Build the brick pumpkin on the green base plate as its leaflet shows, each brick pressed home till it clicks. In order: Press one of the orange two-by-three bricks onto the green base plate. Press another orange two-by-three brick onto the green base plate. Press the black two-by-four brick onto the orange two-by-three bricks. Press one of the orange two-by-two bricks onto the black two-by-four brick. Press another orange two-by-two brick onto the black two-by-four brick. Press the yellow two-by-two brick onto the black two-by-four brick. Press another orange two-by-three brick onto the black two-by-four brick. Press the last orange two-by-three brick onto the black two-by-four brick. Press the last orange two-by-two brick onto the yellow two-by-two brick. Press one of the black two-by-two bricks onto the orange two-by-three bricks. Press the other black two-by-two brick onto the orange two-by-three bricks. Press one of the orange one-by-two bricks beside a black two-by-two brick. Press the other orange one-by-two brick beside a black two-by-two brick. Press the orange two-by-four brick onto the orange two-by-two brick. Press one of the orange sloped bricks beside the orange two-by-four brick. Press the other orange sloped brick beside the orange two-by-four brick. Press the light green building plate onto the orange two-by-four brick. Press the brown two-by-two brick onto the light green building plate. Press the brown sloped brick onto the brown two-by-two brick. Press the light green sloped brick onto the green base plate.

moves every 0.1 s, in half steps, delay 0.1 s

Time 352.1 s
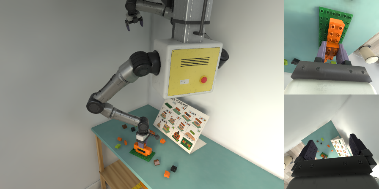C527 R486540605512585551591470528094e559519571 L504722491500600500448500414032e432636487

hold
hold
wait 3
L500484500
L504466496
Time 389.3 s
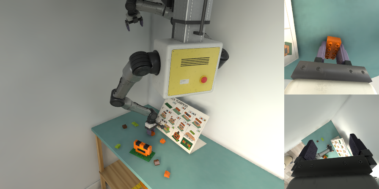C527 R486540605512585552591470528094e559519571 L521738546500600500429500429031e460643519

hold
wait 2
L500484500e491492509
L499466494500498500500e479484508
L491442473500496500500
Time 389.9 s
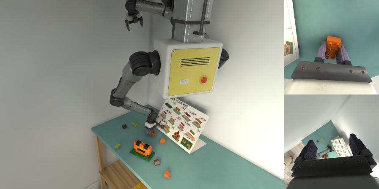C527 R486540605512585551591470528094e559519571 L521736546500600500429500429031e460643520

L483430446500492500500
L472436415500488500500
L468448396498486500500
L465456384498486500500
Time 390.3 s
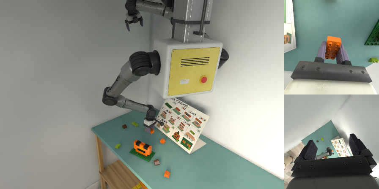C527 R486540605512585552591470528094e559519571 L517723533500600500434500425031e449638515

L465458382500484500500
L463458382500484500500
L463460382498486500500
L465462388498488500500
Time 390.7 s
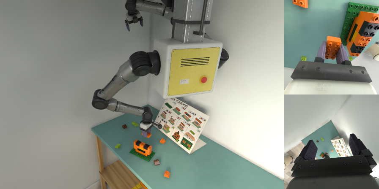C527 R486540605512585552591470528094e559519571 L509714510501600500442500418031e436636500

L470468399500490500500
L479490428500492500500
L490514461
L497524488
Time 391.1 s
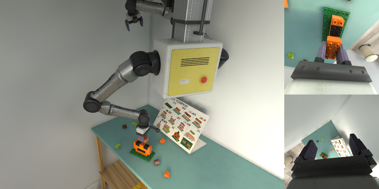C527 R486540605512585551591470528094e559519571 L504709492501600500448500415031e428633485

L500518498
L498512500
L500508500
hold
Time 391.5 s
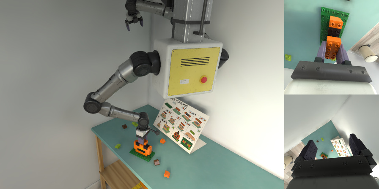C527 R486540605512585551591470528094e559519571 L503713491501600500448500415031e429633483

hold
hold
L498508502
L498516502500500502500
L500518502
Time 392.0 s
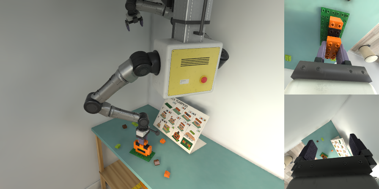C527 R486540605512585552591470528094e559519571 L503714491501600500448500415031e429634483

L502516500e505506509
L500516500
L500520500
L500522500
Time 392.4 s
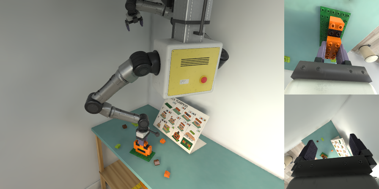C527 R486540605512585552591470528094e559519571 L503716491500600499448500415031e430635485

hold
hold
L500508500500500500511
L500500500500500500515
hold
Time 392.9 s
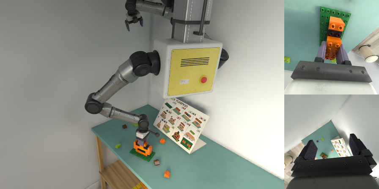C527 R486540605512585551591470528094e559519571 L503717491500600499448500415031e430635485

hold
L498498500
hold
hold
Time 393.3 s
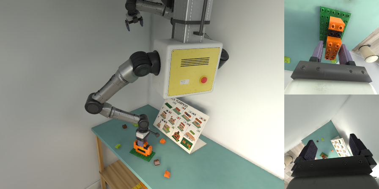C527 R486540605512585551591470528094e559519571 L503717491500600499448500415046e430635484

hold
L500484500
L502464500
L506432505500502500500
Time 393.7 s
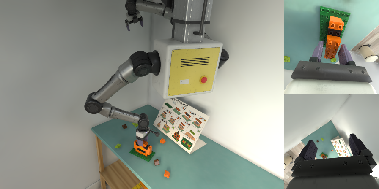C527 R486540605512585552591470528094e559519571 L503715491500600499448500415046e430634484

L519412514500504500500
L549422535500506500500
L579448558500508500500
L601476572500510500500e581552592
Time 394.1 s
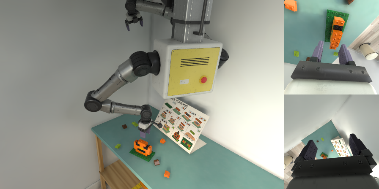C527 R486540605512585551591470528094e559519571 L509699496500600499445500416046e429633487

L605494575500510500500e595550594
L605512575500510500500e600544584
L602528570500510500500
L587558561500510500500
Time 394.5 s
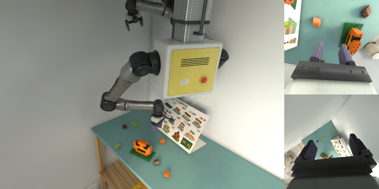C527 R486540605512585551591470528094e559519571 L531699511500600499439499420046e447643505

L568584549500508500500
L541604530500506500500
L521606514502506498500
L506586503
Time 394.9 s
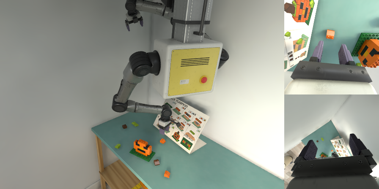C527 R486540605512585551591470528094e559519571 L544717520499600499435499424046e464649512

L498556498
L498526500
L498510500
hold
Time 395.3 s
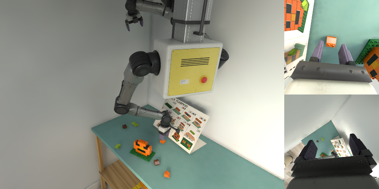C527 R486540605512585551591470528094e559519571 L544727520500600500434500425046e468652510

hold
L500508500
L500520500
L500538500500502500500
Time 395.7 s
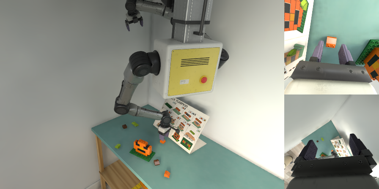C527 R486540605512585552591470528094e559519571 L544728520500600500434500425046e468652510

L498548500
L498544500
L500530500
L500514500
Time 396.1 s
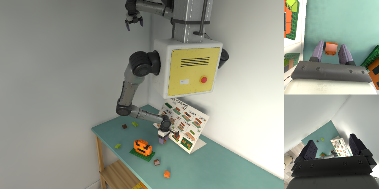C527 R486540605512585551591470528094e559519571 L544737520500600500434500425046e471653508

hold
hold
L500500498500500500460
L500500500500500500460
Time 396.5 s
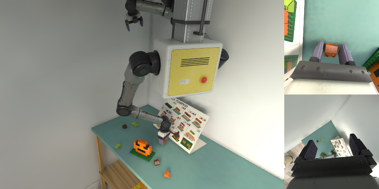C527 R486540605512585551591470528094e559519571 L544738520500600500434500425046e472654508

L500500500500500500460
L500500500500500500460
L500500500500500500465
hold
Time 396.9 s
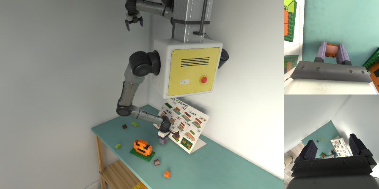C527 R486540605512585552591470528094e559519571 L544738520500600500434500425031e472654508

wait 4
L500482500500490500500
L498460498500478500500
L488438495500450500500
L477430490498424500500e458500458
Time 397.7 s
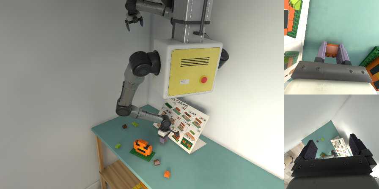C527 R486540605512585552591470528094e559519571 L544734520500600500439500421031e470653507

L463434484500406500500
L456446482500400502500
L448460479500400502500
L446470479500400500500
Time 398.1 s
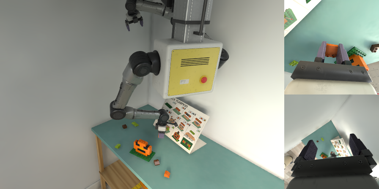C527 R486540605512585552591470528094e559519571 L537721517500600500495500400031e461654495

L444478478500400500500
L446482477500398500500
L448484477500400502500e478490417
L448482477500400502500e479488422
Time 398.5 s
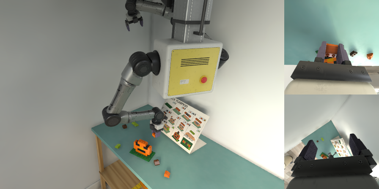C527 R486540605512585551591470528094e559519571 L526715513501600500561499421031e454653477

L448482479500400500500
L446482477500400500500
L446482477500400502500
L444482478500400502500
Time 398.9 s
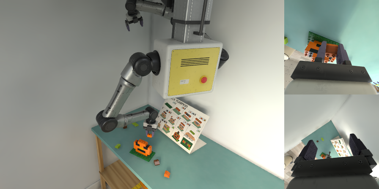C527 R486540605512585551591470528094e559519571 L515712508501600500598499480031e451651461

L442480476500402500500
L436478472502402500500e485466426
L431478469500404502500e483460430
L430480471500410502500e484458434
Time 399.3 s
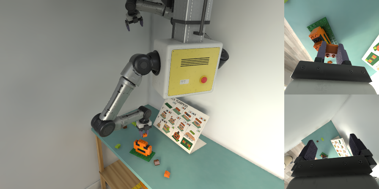C527 R486540605512585551591470528094e559519571 L503707503500600500587500548031e449645445

L446496479500434500500
L465516485500460500500
L484524494500482500500
L496518498
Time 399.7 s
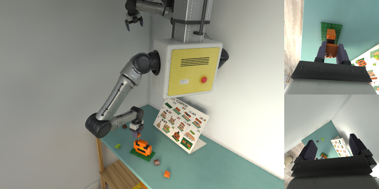C527 R486540605512585551591470528094e559519571 L492706498500600500555500584031e446639434

L500512500
L502508500
hold
hold
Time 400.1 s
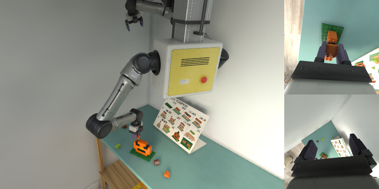C527 R486540605512585551591470528094e559519571 L491709498500600500552500585031e447639434

L498500500
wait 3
L500508502
L502514502
L502518502
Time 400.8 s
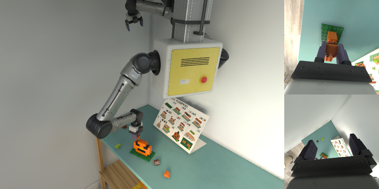C527 R486540605512585551591470528094e559519571 L491711498500600500553500585031e447639434

L502518500
L502520498500498500500
L502520498
L502518498
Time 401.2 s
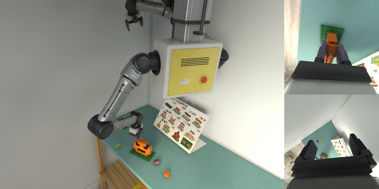C527 R486540605512585552591470528094e559519571 L492714498500600500552500585031e449640434

L500516500
L500514500
L500514500
L500512500502500502500
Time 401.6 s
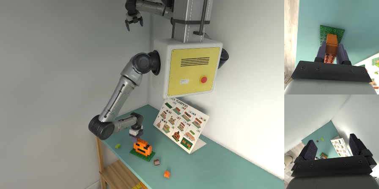C527 R486540605512585552591470528094e559519571 L492717498500600500552500586031e450641435

hold
hold
L500504500500500500511
L500500500500500500515
hold
